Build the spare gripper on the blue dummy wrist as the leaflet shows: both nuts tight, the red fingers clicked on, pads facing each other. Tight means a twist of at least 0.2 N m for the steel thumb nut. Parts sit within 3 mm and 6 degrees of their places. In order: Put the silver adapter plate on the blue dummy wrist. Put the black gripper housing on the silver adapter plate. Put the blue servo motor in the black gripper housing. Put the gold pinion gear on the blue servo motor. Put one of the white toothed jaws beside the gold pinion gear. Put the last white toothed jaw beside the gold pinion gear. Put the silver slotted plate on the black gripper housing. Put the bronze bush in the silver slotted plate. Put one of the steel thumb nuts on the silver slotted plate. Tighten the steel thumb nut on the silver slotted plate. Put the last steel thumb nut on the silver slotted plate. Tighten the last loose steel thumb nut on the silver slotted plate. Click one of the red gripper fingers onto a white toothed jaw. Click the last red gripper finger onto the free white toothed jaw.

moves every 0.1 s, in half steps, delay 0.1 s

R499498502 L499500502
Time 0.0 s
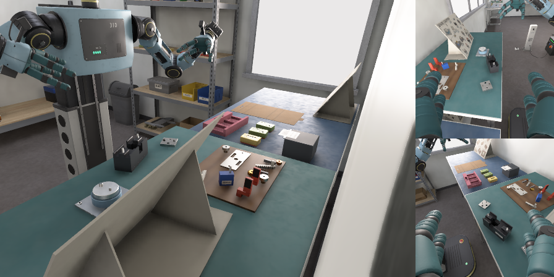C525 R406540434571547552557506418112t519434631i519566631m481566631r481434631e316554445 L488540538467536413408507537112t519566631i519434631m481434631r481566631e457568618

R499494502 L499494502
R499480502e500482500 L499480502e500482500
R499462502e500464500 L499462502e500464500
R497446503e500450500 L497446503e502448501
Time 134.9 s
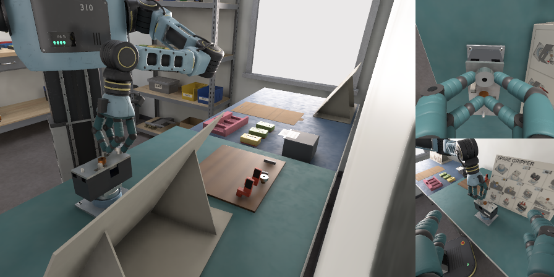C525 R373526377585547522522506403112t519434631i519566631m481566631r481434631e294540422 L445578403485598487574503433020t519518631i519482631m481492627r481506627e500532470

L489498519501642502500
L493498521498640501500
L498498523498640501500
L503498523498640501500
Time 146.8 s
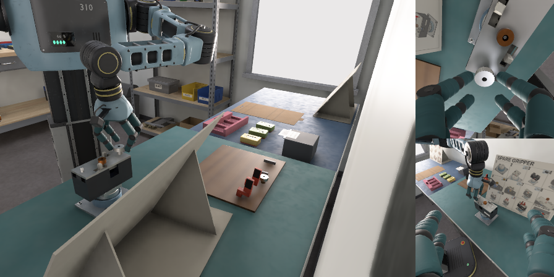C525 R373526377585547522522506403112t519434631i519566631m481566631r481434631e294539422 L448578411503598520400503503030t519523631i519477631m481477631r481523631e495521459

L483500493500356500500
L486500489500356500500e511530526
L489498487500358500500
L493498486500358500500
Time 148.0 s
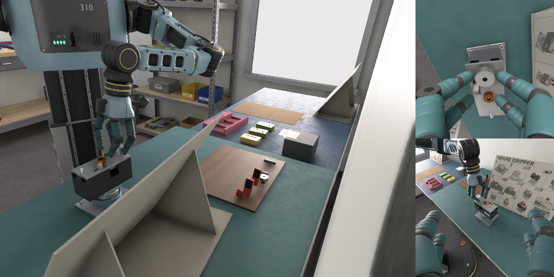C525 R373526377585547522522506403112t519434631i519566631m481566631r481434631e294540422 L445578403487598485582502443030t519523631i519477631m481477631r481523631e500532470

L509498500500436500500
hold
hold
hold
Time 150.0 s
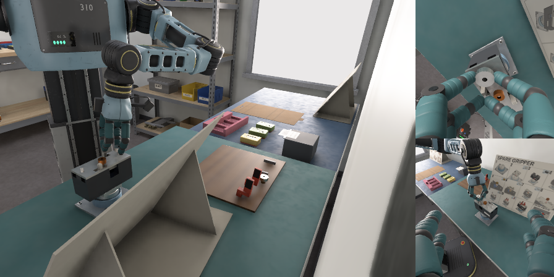C525 R373526377585547522522506403112t519434631i519566631m481566631r481434631e294540422 L444578405481598495540503408019t519518631i519482631m481493628r481507627e500530468

L503498523500646500500
L506500521500646500500
L510498520500646500500
L513498518500646500500
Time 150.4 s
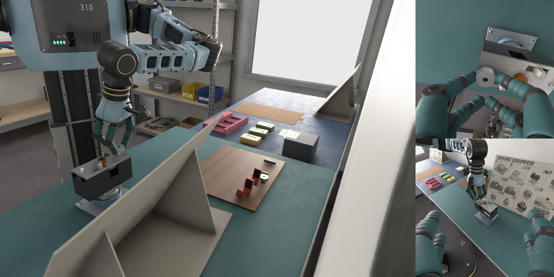C525 R373526377585547522522506403112t519434631i519566631m481566631r481434631e294540422 L444578408484598512455503411019t519518631i519483631m481493628r481507627e498527464

L517498516500646500500
L519498511500646500500
L521498507500646500500
L521500503500646500500
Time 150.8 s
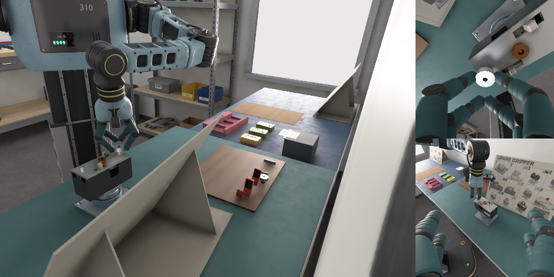C525 R373526377585547522522506403112t519434631i519566631m481566631r481434631e294540422 L447578411498598520403503478019t519518631i519483631m481493628r481507627e496523459

L520498499500646500500
L517498494500646500500
L515498490500646500500
L513498487500646500500
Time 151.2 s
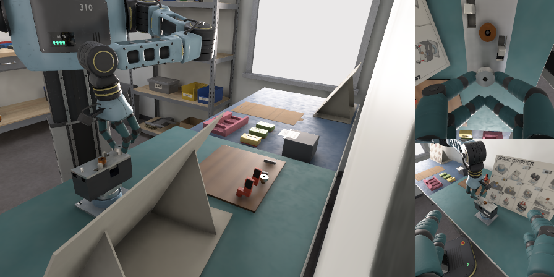C525 R373526377585547522522506403112t519434631i519566631m481566631r481434631e294540422 L450578410514598514420503561019t519518631i519483631m481493628r481507627e495518458

L511498486500644500500
L505498484500644500500
L502500486500642500500
L498500487500626500500
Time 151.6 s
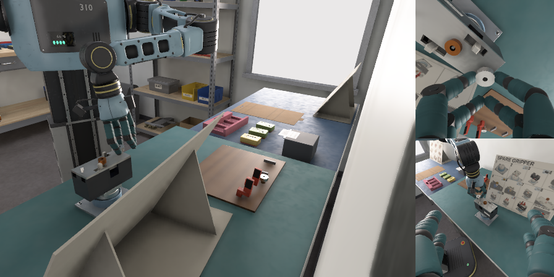C525 R373526377585547522522506403112t519434631i519566631m481566631r481434631e294540422 L452578407520598498495503600019t519518631i519483631m481493628r481507627e497514459

L496498491500604500500
L497498495500566500500
hold
hold
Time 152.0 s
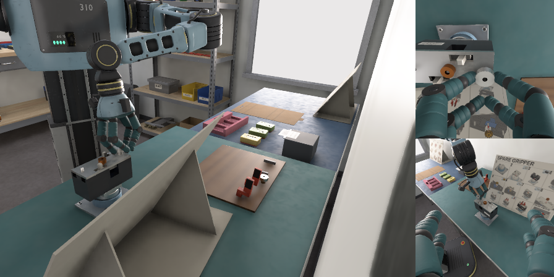C525 R373526377585547522522506403112t519434631i519566631m481566631r481434631e294540422 L451578404515598486557503582019t519518630i519482631m481493628r481507627e500511461

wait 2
Lt500494498i500511496m500502499r500498499
L502500504500498500500t500498500i500504499m500501500r500499500
L502500504500496500500t500501500i500499500m500499500r500501500
L502500504500492500500t500503500i500497500m500497500r500503500
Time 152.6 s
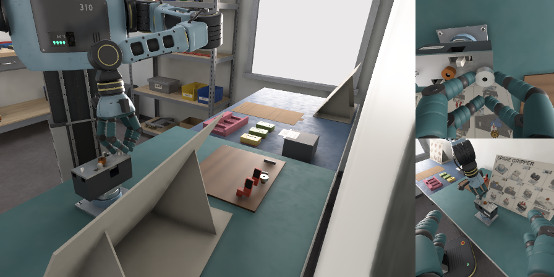C525 R373526377585547522522506403112t519434631i519566631m481566631r481434631e294540422 L451578404514598486560503580020t519518631i519482631m481493628r481507627e500511461

L504498507500472500500t500505500i500495500m500495500r500505500
L504498509500444500500
L504498513500410500500t500501500
L503500519500382500500m500492502r500508502e485526487
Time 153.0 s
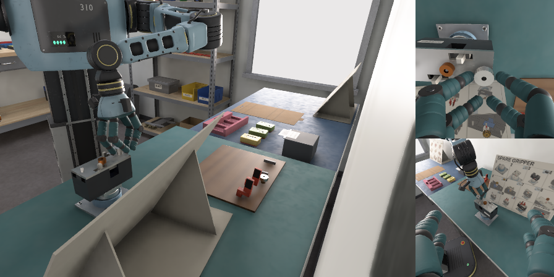C525 R373526377585547522522506403112t519434631i519566631m481566631r481434631e294540422 L452578404516598488547503588029t519523631i519478632m481489628r481511628e500511461

L500500522500366500500m500491502r500509502
L497500521500358500500t499500500m500491502r500509502
L495500521499358498500i500500499m500494502r500506502
L490500521499358498500t500501500m500496501
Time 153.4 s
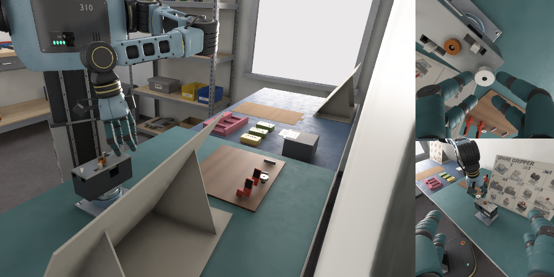C525 R373526377585547522522506403112t519434631i519566631m481566631r481434631e294540422 L452578408519598505464502593030t519522631i519476632m481480630r481520630e496517458

L486498516499358498500r500502501
L482498513500358500500
L482500509500356500500r500501500
L483500506500356500500
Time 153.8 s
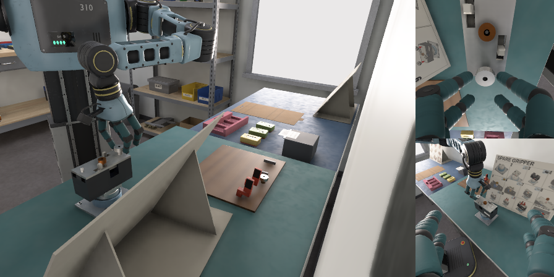C525 R373526377585547522522506403112t519434631i519566631m481566631r481434631e294540422 L449578411509598518406503534030t519523631i519477631m481478631r481522631e495521458

L483500502500358500500
L483498497500358500500
L484500495500358500500
L486498489500356500500
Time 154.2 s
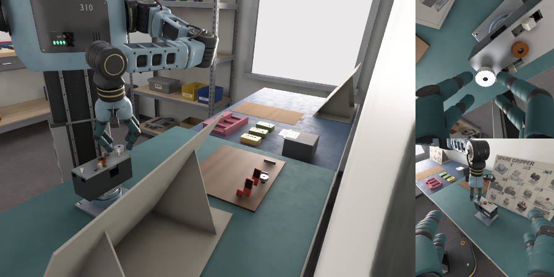C525 R373526377585547522522506403112t519434631i519566631m481566631r481434631e294540422 L446578410495598519408503460030t519523631i519477631m481477631r481523631e496524460

L489500487500356500500
L493500486500358500500
L497500484500358500500
L501500484500358500500
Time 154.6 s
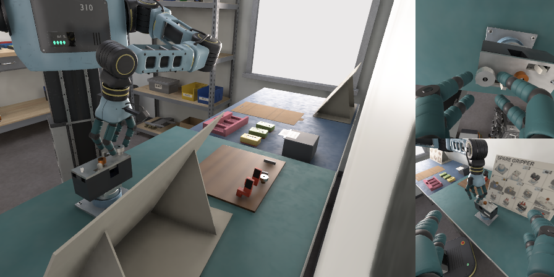C525 R373526377585547522522506403112t519434631i519566631m481566631r481434631e294540422 L444578408482598509470503405030t519523631i519477631m481477631r481523631e499527465

L505498484500356500500
L509498487498356501500
L512498488498356501500e500524518
L515500490498360501500
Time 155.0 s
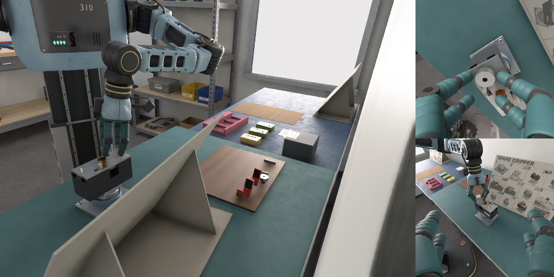C525 R373526377585547522522506403112t519434631i519566631m481566631r481434631e294540422 L444578404482598492553503415030t519523631i519476631m481477631r481523631e500530469

L515500495500376500500
L513500498500400500500
L507500501500436500500
L504500503
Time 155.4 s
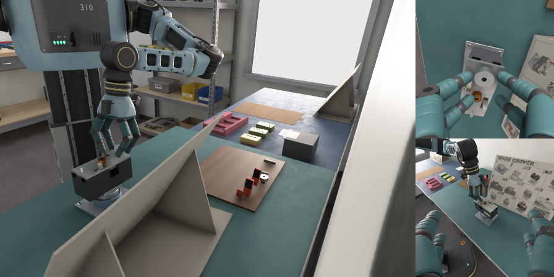C525 R373526377585547522522506403112t519434631i519566631m481566631r481434631e294540422 L447578402493598482597502475031t519523631i519476631m481477631r481523631e499534471

hold
hold
hold
L502498504500494500500t500496500i500505500m500504500r500496500
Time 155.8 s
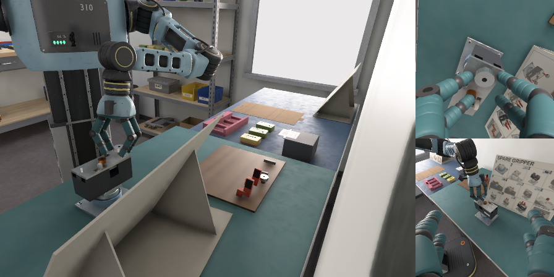C525 R373526377585547522522506403112t519434631i519566631m481566631r481434631e294540422 L447578402495598481599503488031t519523631i519476631m481477631r481523631e499535471

L502498504500490500500i500509500
Lt500496500i500504500r500496500
L501498502t500496500m500504500r500496500
L501498502498502501500t500498500i500499500m500504500r500496500
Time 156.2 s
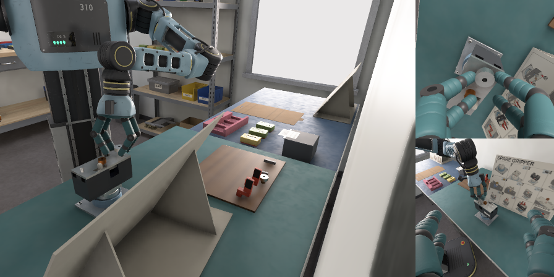C525 R373526377585547522522506403112t519434631i519566631m481566631r481434631e294540422 L447578402496598481600503492023t519520631i519481631m481481631r481519631e499535471

L501498502498508501500t500501500r500496500
L496498502500530500500t500499500i500503499m500501500r500499500
L493498504500558500500t500495498i500508497m500504498r500495498
L487500506500592500500t500492498i500513496m500509497r500491497
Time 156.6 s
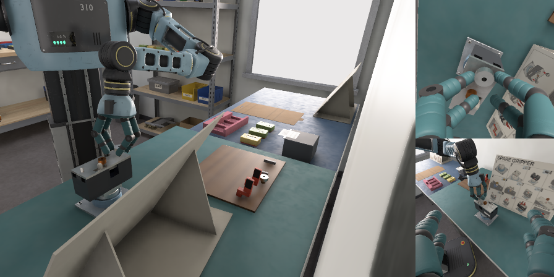C525 R373526377585547522522506403112t519434631i519566631m481566631r481434631e294540422 L447578402494598481598503482023t519519631i519480631m481484631r481516631e499535471

L485500510500616500500t500491497i500514496m500510496r500490496
L487498513500632500500i500514496m500508497r500492497
L488498517500638500500t500491497
L492498520501638502500
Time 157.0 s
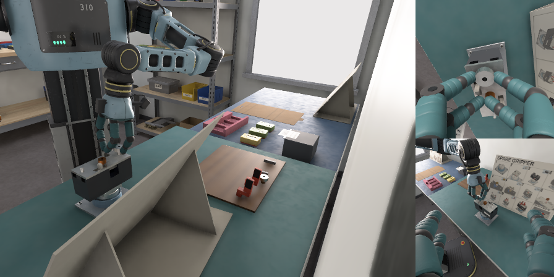C525 R373526377585547522522506403112t519434631i519566631m481566631r481434631e294540422 L444578404484598490565503424020t519518631i519482631m481493627r481507627e500532470

L495498521501638502500
L497498521499638503500
L502498521498640501500
L506500521498640501500
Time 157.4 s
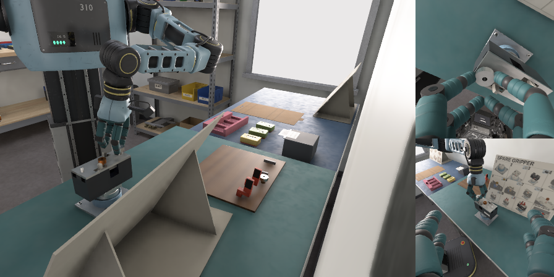C525 R373526377585547522522506403112t519434631i519566631m481566631r481434631e294540422 L443578407481598506487503401019t519518631i519482631m481493627r481507627e499528466

L510498520500640500500
L513498518500640500500
L516498514500638500500
L519500511500638500500
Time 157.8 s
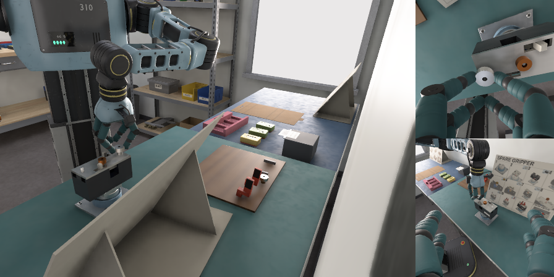C525 R373526377585547522522506403112t519434631i519566631m481566631r481434631e294540422 L445578410491598518418503443019t519518631i519482631m481493627r481507627e497525462

L520500508500636500500
L518498505500620500500
L514498502500598500500
L510500502500562500500
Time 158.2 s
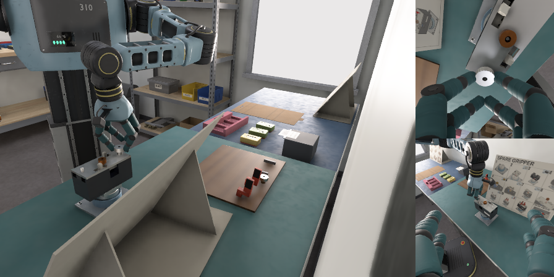C525 R373526377585547522522506403112t519434631i519566631m481566631r481434631e294540422 L448578411506598519401503517019t519518631i519482631m481493627r481507627e495521458

hold
hold
hold
hold
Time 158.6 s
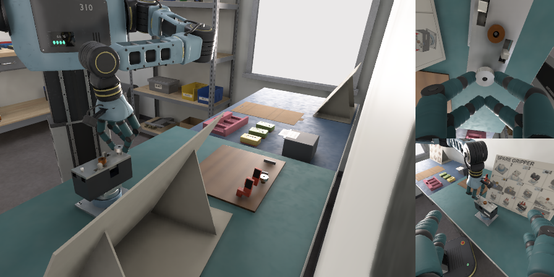C525 R373526377585547522522506403112t519434631i519566631m481566631r481434631e294540422 L449578411510598518407503536021t519519631i519481631m481493627r481507627e495520458

Lt500494498i500510496r500499499
Lt500498500i500503499m500501500r500499500
Lt500501500i500499500m500499500r500501500
Lt500503500i500497500m500497500r500503500
Lt500505500i500495500m500495500r500505500
hold
Lt500502500i500498500m500494501r500506501
L499498503t500499500m500492502r500509502
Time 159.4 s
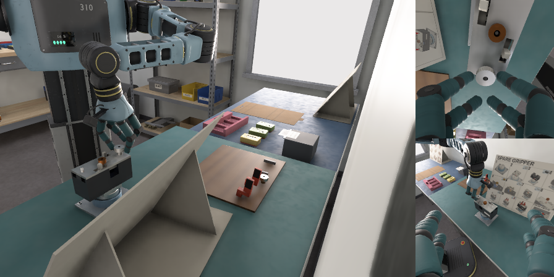C525 R373526377585547522522506403112t519434631i519566631m481566631r481434631e294540422 L449578411510598518407503536030t519523631i519477631m481488627r481511628e495520458

Lt500499500m500491503r500509503
Lr500508503
Lm500495502
Lm500497501r500503501
